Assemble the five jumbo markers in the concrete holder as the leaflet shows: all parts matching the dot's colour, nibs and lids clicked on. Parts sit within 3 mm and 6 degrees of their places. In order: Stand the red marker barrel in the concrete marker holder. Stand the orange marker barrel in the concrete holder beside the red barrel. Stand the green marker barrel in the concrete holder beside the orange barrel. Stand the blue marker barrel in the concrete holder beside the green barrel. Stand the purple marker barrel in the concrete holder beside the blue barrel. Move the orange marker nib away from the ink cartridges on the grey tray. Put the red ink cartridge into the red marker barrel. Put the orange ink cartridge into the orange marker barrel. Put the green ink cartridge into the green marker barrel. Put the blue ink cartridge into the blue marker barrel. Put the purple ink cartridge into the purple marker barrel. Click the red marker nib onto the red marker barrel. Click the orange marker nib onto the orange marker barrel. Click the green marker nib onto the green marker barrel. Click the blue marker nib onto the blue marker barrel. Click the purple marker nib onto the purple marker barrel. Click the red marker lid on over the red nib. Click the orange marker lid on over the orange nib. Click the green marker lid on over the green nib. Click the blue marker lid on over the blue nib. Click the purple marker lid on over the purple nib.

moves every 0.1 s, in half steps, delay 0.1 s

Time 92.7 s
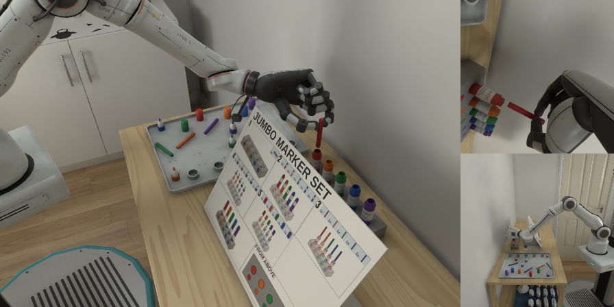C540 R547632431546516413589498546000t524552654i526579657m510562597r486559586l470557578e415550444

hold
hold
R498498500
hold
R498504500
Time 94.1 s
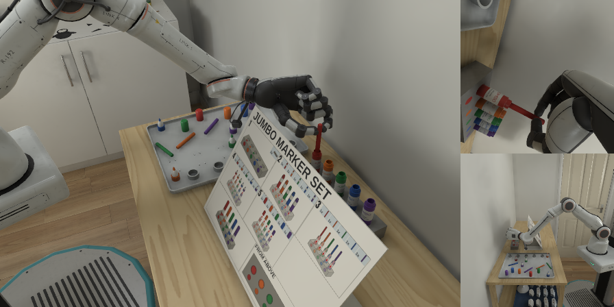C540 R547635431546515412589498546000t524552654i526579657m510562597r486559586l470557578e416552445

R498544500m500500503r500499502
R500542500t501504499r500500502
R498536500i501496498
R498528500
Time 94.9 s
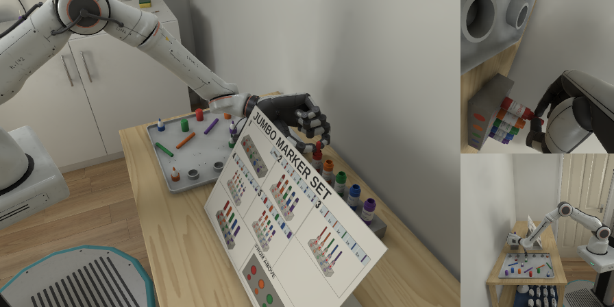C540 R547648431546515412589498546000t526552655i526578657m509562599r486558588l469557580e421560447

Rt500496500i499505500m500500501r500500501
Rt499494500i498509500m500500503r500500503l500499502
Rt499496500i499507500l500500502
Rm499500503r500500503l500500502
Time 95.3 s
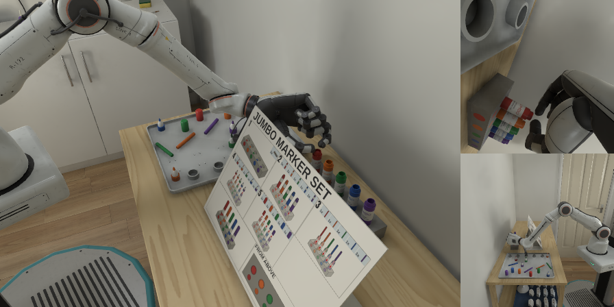C540 R547648431546515412589498546004t525548655i525584657m509562600r486558589l469556580e421560447

Rm499500503r500500503l501500502
Rm500500503r500499502
Rm500500503r500499502l501499502
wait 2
R490484503502502502500
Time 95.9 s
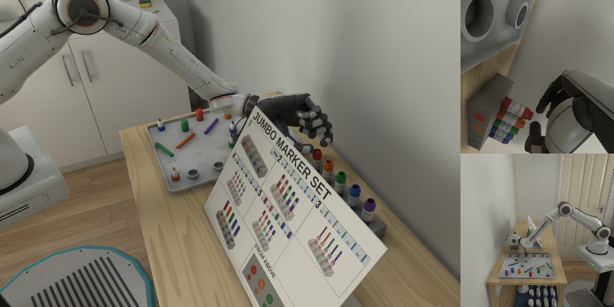C540 R547648431546515412589498546008t525545655i525588657m509561605r486557594l470555584e421560447

R477472510506504502500
R456478523514510505500
R435494533521516510500
R429502539525520512500
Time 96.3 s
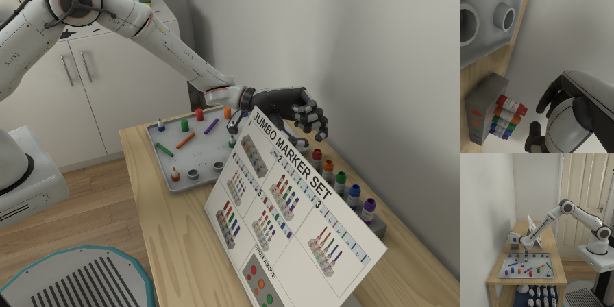C540 R542645434542520412590498543008t525545655i525588657m509561605r486557594l470555585e417555448

R429504537527522512500
R433506533529524512500
R438506530531524510500
R442506528531522508500
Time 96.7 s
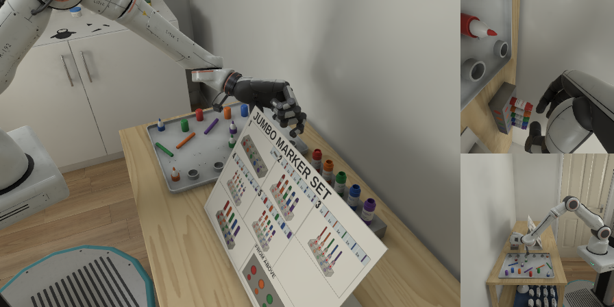C540 R526648441527541413596498529008t525545655i525588657m509561605r486557594l470555585e410548451

R444506526530522506500
R446506526532524506500
R446506524532524506500
R448506522532522504500
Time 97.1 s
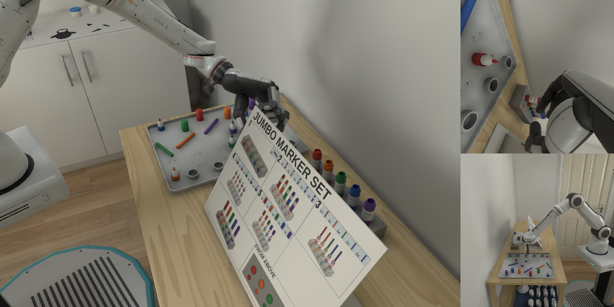C540 R513651448512561422599498513008t525545655i525588657m509561605r486557594l470555585e404542451

R446506522532522502500
R446506520532522502500
R446506520532522500500
R446508520532522500500
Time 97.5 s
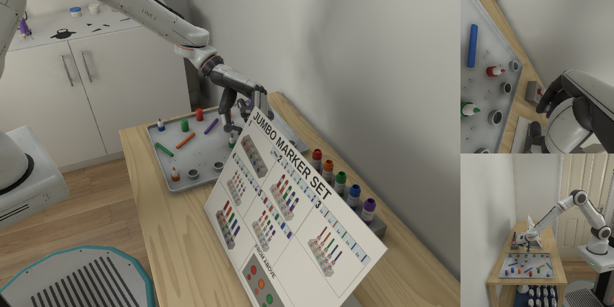C540 R501653454500578437600498497008t525545655i525588657m509561605r486557594l470555585e398537450

R449508518530522498500
R447508518530522496500
R444508520530522496500
R442510520530522496500
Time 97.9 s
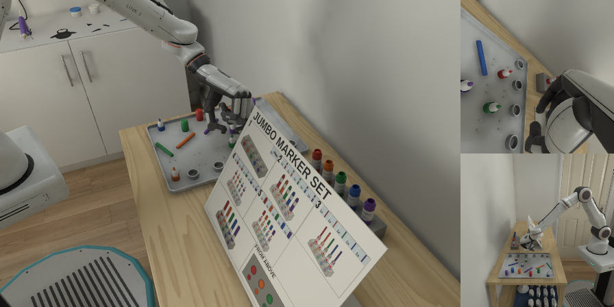C540 R490656460493590457598498481008t525545655i525588657m509561605r486557594l470555585e392532447

R442512520530522494500
R438512522531522492500
R436512521529520490500
R432514523529520490500
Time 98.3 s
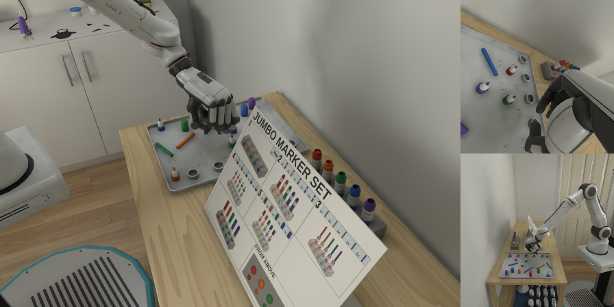C540 R477659466494598480594499465008t525545655i525588657m509561605r486557594l470555585e384527444

R430514525529520490500
R426516529527520490500
R424518529525520490500
R432516525519516491500
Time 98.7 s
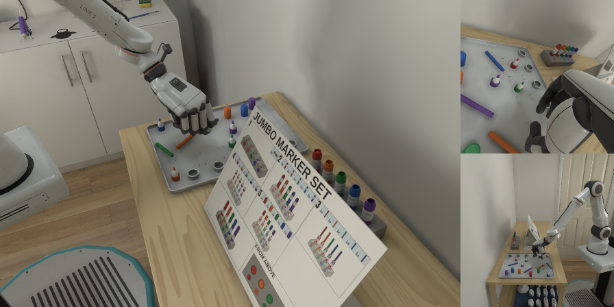C540 R463663473502600501587499451008t525545655i525588657m509561605r486557594l470555585e376523441

R451512518513510493500
R473508510508506497500
hold
hold
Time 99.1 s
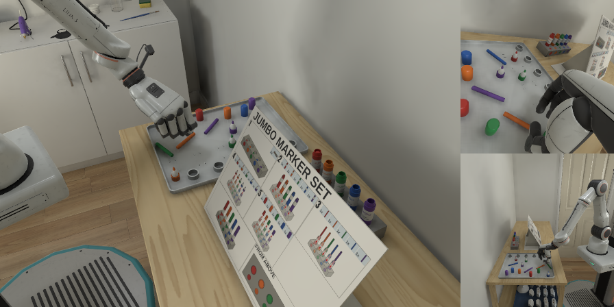C540 R452665478509599511582499443008t525545655i525588657m509561605r486557594l470555585e371521442

hold
R500518498
R502538498500502502500
R500550498
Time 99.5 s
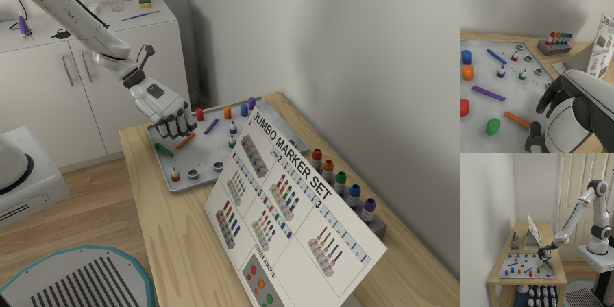C540 R452667478508599512582500443008t525545655i525588657m509561605r486557594l470555585e372522442

R500546498
R498536498
R498524498
R498512498
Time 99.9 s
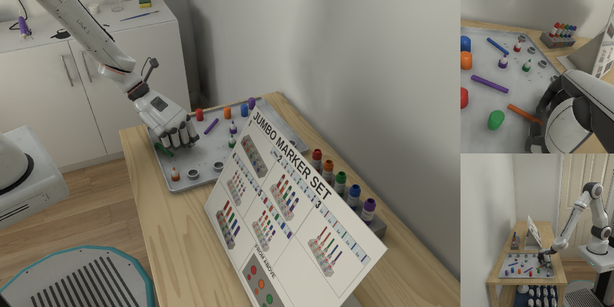C540 R452677478507599511582500442008t525545655i525588657m509561605r486557594l470555585e378526449

hold
hold
R498500498
R500504498
hold
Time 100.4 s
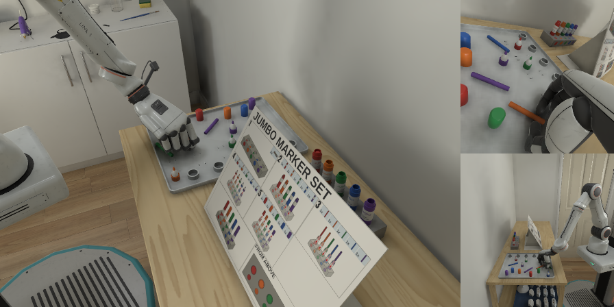C540 R452679478508599511582500442008t525545655i525588657m509561605r486557594l470555585e380527450

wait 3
Rt500503500i500498500
Rt500505500i500495500
hold
Rt500503500i501495500
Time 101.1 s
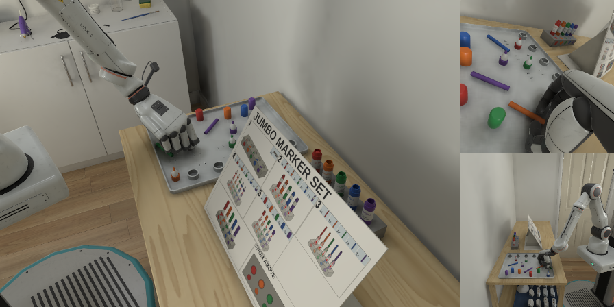C540 R452679478508599511582500442005t525548654i525586656m509561605r486557594l470555585e380527450

R498500500t500502500i501495500
Rt500502500
Rt500503500i500495500
Rt500499500i500499500
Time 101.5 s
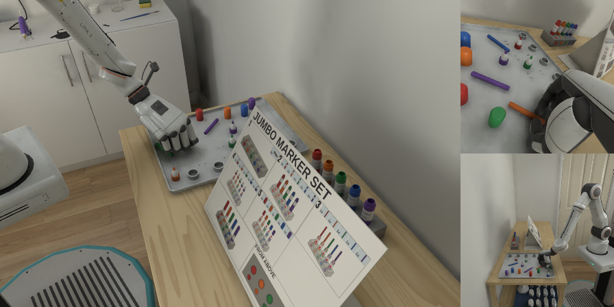C540 R452679478508599511582500442000t525551654i526580656m509561605r486557594l470555585e380527450

Rt500501499i500498499m500501497r500500497l500501498
Rt500502498i500498498m500499495r500500496l501500496
Rt500504499i500497499m500500495r500500496l501501496
Rm500500495r500500496l501501496
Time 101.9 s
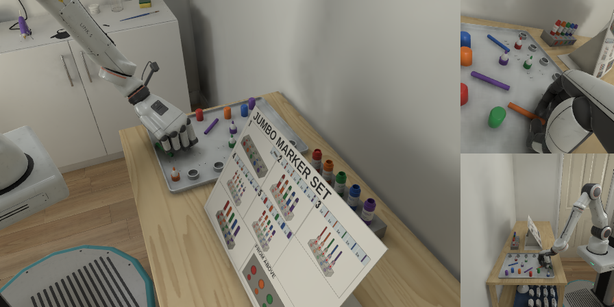C540 R452679478508599511582500442000t524551654i526579656m509562603r486557591l470556582e380527450

Rm500500495r500500496l501501496
Ri501497499m500500496r500500496l500501497
Rm500500496r500501496l500501497
R500498498t501504499m500501496r499501497l500501497
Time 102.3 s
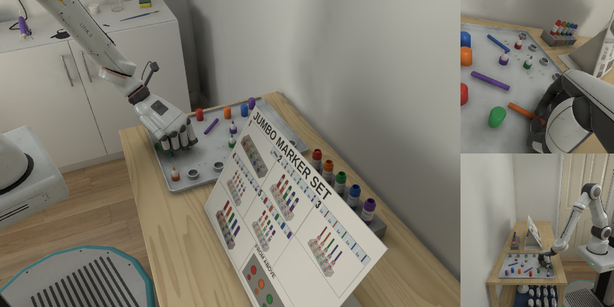C540 R452679478508599511582500442000t524552654i526579656m509561596r486557586l470557577e380527450

R500492498
R500484498i500496498m500501498r499502498l500501498
R500480498
R500480500
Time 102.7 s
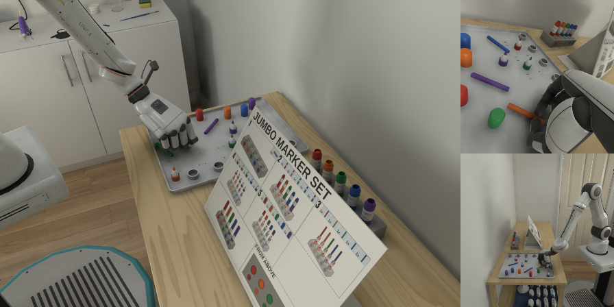C540 R452678478508599511582500442000t525552655i526579657m509562592r486558583l469558575e379526449

R500488500
hold
R498498498
hold
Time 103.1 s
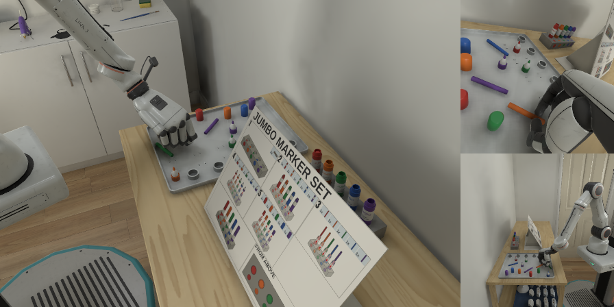C540 R452675478508599511582500442000t525552655i526579657m509563592r486559582l469559574e377525448

R500496498l501499501
R510484495496498500500m500500502r500500501l501499502
R521470489494494504500m500500503r500500502l501499503
R542460479489490507500m500500504r500500503
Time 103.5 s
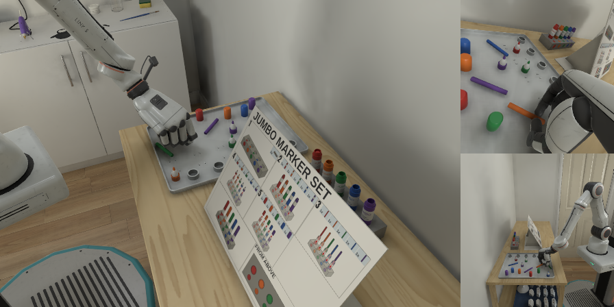C540 R453674477508599510582500443000t525552655i526579657m509563592r486559583l470558575e377525447

R560458470483488511500l500499502
R569458465477484512500m500500502r500499502
R571460465475482512500
R571462465473482512500
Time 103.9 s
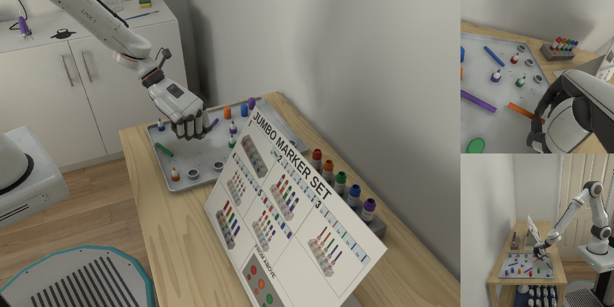C540 R464665471499600499587500451000t525552655i526579657m509562596r486559586l469557578e378524442

R567464467471480510500
R564466469471480510500
R562468470469480508500
R560470470470480506500
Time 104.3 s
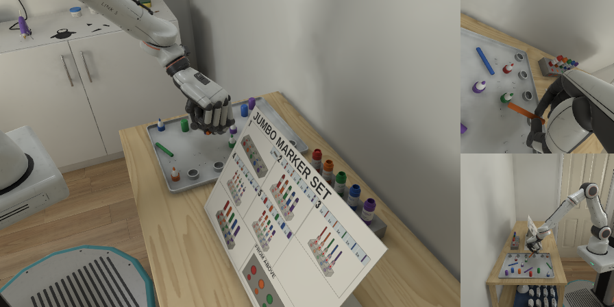C540 R479657463491597478593500464000t525552655i526579657m509562596r486558586l469557578e385527443

R558472470470480506500
R554474472470480506500
R556474474470480504500
R554476474470480502500
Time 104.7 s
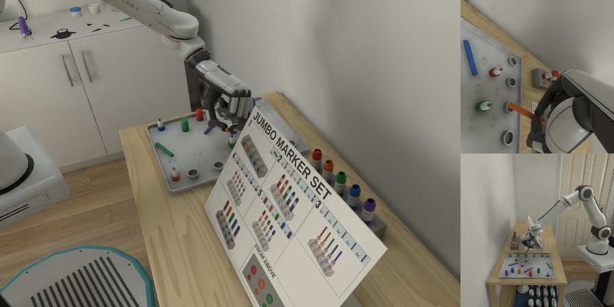C540 R492651455490589455598500478000t525552655i526579657m509562596r486558586l469557578e392531445

R552476472468480502500
R552478472468480500500
R552478472470480498500
R552478472470480498500
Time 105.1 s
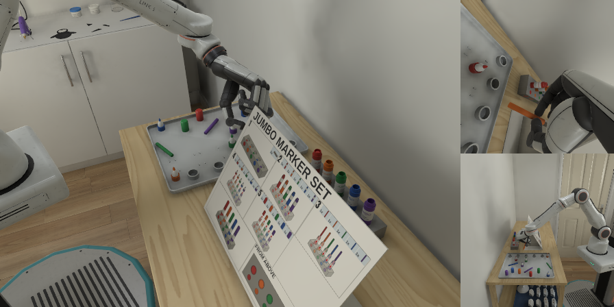C540 R504645448496576435600499492000t525552655i526579657m509562596r486558586l469557578e398536447

R552480470468480498500
R552482470468480496500
R554480468470478494500
R557480466470478494500
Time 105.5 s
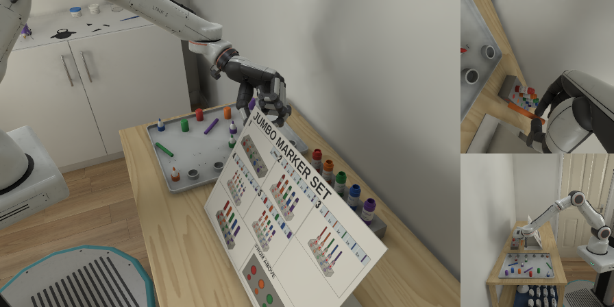C540 R517640440506559420600498507000t525552655i526579657m509562596r486558586l469557578e403540448

R561480464468478494500
R563484462471480492500
R567484459471480490500
R571484455471478490500
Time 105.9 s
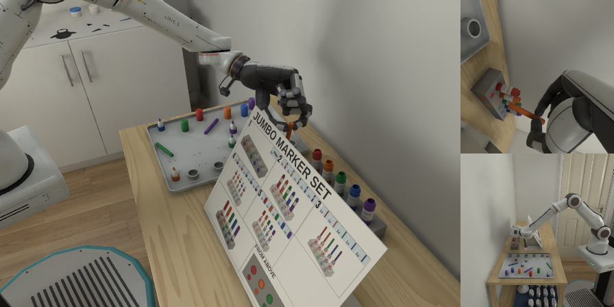C540 R531634432521540411598498522000t525552655i526579657m509562596r486558586l469557578e409545446

R576486453473478490500
R565492459479482490500
R550498468485486491500
R527506482490490493500
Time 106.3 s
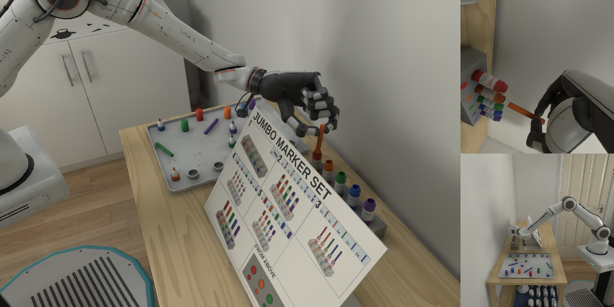C540 R547631422534520408594498534000t525552655i526579657m509562596r486558586l469557578e416551443

R508512495
R500510502
hold
hold
